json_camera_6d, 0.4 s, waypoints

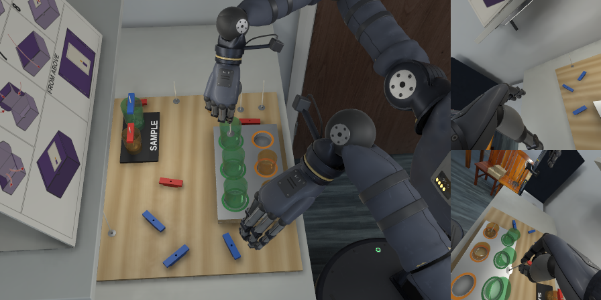R 10 -79 1213, 1 56 83, -21 81 -55, 0, tips 15 38 124, 16 53 126, 6 44 73, -10 40 65, -21 39 58. L 86 117 894, 1 58 81, 89 -37 26, 96, tips 15 12 123, 21 -106 124, 4 -106 125, -13 -107 122, -28 -104 102. Camera 1140, 0 -58 -81
{"right": {"position": [0.010, -0.079, 1.213], "rotation": [0.978, 0.168, -0.120, -0.206, 0.811, -0.547], "gripper": 0.000, "thumb": [0.015, 0.038, 0.124], "index": [0.016, 0.053, 0.126], "middle": [0.006, 0.044, 0.073], "ring": [-0.010, 0.040, 0.065], "little": [-0.021, 0.039, 0.058]}, "left": {"position": [0.086, 0.117, 0.894], "rotation": [-0.455, -0.723, 0.521, 0.891, -0.372, 0.261], "gripper": 0.096, "thumb": [0.015, 0.012, 0.123], "index": [0.021, -0.106, 0.124], "middle": [0.004, -0.106, 0.125], "ring": [-0.013, -0.107, 0.122], "little": [-0.028, -0.104, 0.102]}}

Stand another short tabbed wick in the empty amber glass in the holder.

{"right": {"position": [0.091, -0.049, 1.205], "rotation": [0.979, 0.162, -0.122, -0.203, 0.808, -0.553], "gripper": 0.000, "thumb": [0.015, 0.041, 0.124], "index": [0.017, 0.051, 0.125], "middle": [0.006, 0.044, 0.073], "ring": [-0.010, 0.040, 0.066], "little": [-0.021, 0.039, 0.059]}, "left": {"position": [0.086, 0.117, 0.894], "rotation": [-0.455, -0.723, 0.520, 0.891, -0.372, 0.262], "gripper": 0.096, "thumb": [0.015, 0.012, 0.123], "index": [0.021, -0.106, 0.124], "middle": [0.004, -0.106, 0.125], "ring": [-0.013, -0.107, 0.122], "little": [-0.028, -0.104, 0.102]}}
